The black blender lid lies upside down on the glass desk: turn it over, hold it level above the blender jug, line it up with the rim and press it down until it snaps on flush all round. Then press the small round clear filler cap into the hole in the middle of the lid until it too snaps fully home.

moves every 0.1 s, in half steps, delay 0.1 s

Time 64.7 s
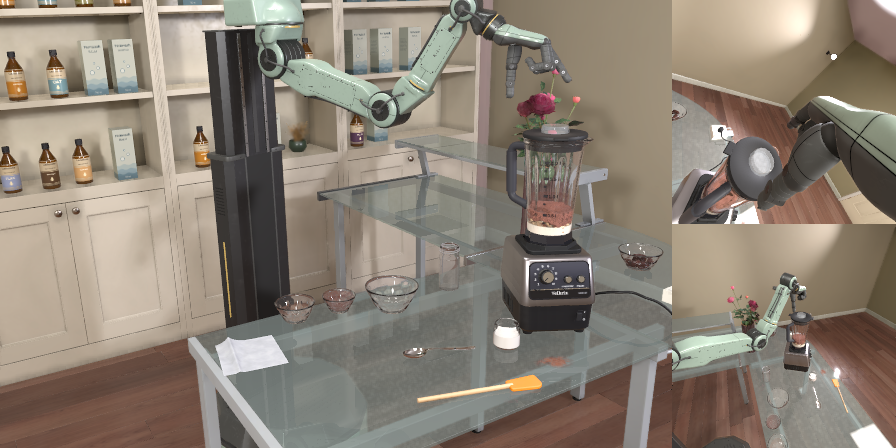C517 R624542654523596485593474474083t520487647i520625648m507552589r487548580e536559700

done
